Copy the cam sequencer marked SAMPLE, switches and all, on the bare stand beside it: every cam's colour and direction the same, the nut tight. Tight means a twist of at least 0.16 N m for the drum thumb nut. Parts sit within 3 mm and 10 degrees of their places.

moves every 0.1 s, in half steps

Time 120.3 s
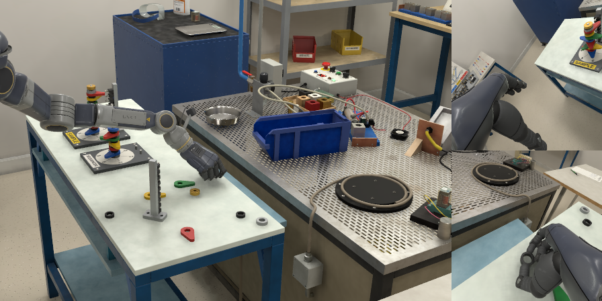C524 R490718685521591535585500447011t517528606i517564608m506544569r490540562l479539555e382657656 L316637700500600500504500400096t515512623i521394624m504394625r487393622l472396602e239595665

R452434516500478500500
R440432523500472500500
R430436527500470500500
R426440527500472500500
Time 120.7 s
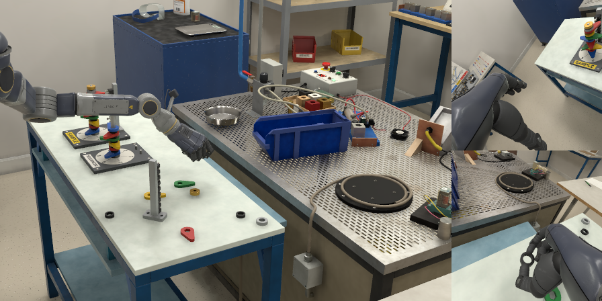C524 R478704690515591538593500464011t517528607i517564609m506544567r490541561l479540555e369654662 L316637700500600500504500400096t515512623i521394624m504394625r487393622l472396602e239595665

R424442529500474500500i501497498
R421446530500474500500t500502499i501496498r500501499e438488508
R419448532500474500500l500500499
R419452532499476502500m500501499r500501498
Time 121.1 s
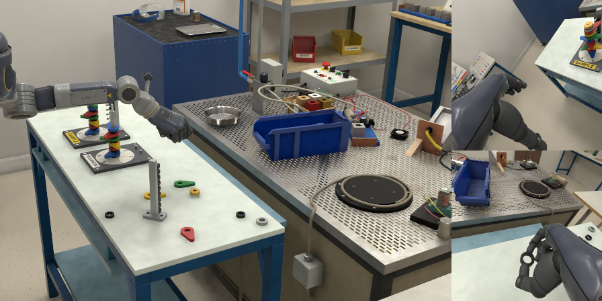C524 R460692697507591541598500483011t518528606i518564608m506544567r490541560l479540554e354653663 L316637700500600500504500400096t515512623i521394624m504394625r487393622l472396602e239595665

R419454532498476501500m500501498l500501498
R418454534500476500500r499501498
R416454533500476500500m500500498
R416456533500474500500e450486494
